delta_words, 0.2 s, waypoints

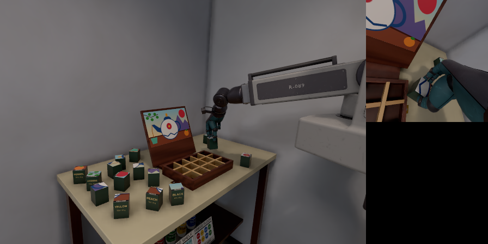R 156 292 962, 10 99 -8, -22 10 97, 37, tips 15 18 122, 24 70 123, 6 70 123, -8 28 65, -17 31 57. Base. Camera 390, 1 22 98, 100 -4 0

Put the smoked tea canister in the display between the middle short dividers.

R left 16 up 3 near 77 cw 27 tipright 1 close 15t501511498i499494499m500495499r500500499l501499502 B500500500
